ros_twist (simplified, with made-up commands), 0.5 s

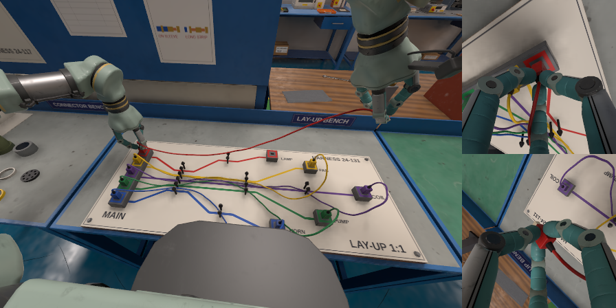R 445 -283 1122, 0 -55 -83, 0 83 -55, 9, tips 0 -7 145, 13 7 146, -15 7 146. L 496 370 903, -1 0 -100, 100 1 -1, 7, tips 0 9 145, 11 -6 147, -12 -6 147. Base. Camera 101 8 1340, 66 7 -75, 10 -99 0

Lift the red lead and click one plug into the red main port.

right_twist: {linear: {x: 0.000, y: -0.001, z: 0.000}, angular: {x: 0.00, y: 0.00, z: 0.00}}
right_gripper: {position: 0.000}
right_thumb: {thumb_x: 0.000, thumb_y: 0.000, thumb_z: 0.000}
right_index: {index_x: 0.000, index_y: 0.000, index_z: 0.000}
right_middle: {middle_x: 0.000, middle_y: 0.000, middle_z: 0.000}
left_twist: {linear: {x: 0.000, y: 0.000, z: -0.019}, angular: {x: 0.00, y: 0.00, z: 0.00}}
left_gripper: {position: 0.000}
left_thumb: {thumb_x: 0.000, thumb_y: 0.000, thumb_z: 0.000}
left_index: {index_x: 0.000, index_y: 0.000, index_z: 0.000}
left_middle: {middle_x: 0.000, middle_y: 0.000, middle_z: 0.000}
cmd_vel: {linear: {x: 0.000, y: 0.000}, angular: {z: 0.000}}
